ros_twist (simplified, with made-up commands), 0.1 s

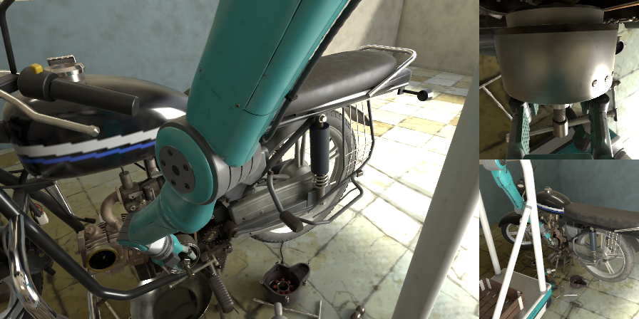R 821 -45 378, 12 -46 -88, -22 -88 43, 41. Camera 257 211 1039, 65 -57 -49, -68 -73 -5

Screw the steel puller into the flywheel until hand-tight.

twist: {linear: {x: 0.000, y: 0.000, z: 0.000}, angular: {x: 0.21, y: -0.04, z: 0.00}}
gripper: {position: 0.002}
